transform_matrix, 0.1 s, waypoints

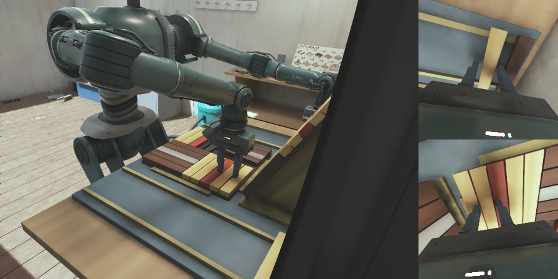R 440 -78 52, 0 0 -100, -100 0 0, 36. L 594 270 50, -1 -1 -100, 100 0 -1, 42. Base. Camera 706 -633 436, -46 77 -43, 84 54 6
right matrix: -0.003 -1.000 -0.005 0.440 -1.000 0.003 0.003 -0.078 -0.003 0.005 -1.000 0.052; gripper: 0.036
left matrix: -0.004 1.000 -0.007 0.594 1.000 0.004 -0.010 0.270 -0.010 -0.007 -1.000 0.050; gripper: 0.042
base: 0.000 0.000 0.000

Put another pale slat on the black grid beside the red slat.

right matrix: -0.010 -1.000 -0.001 0.441 -1.000 0.010 0.013 -0.077 -0.013 0.001 -1.000 0.053; gripper: 0.034
left matrix: -0.003 1.000 -0.010 0.595 1.000 0.003 -0.002 0.270 -0.002 -0.010 -1.000 0.051
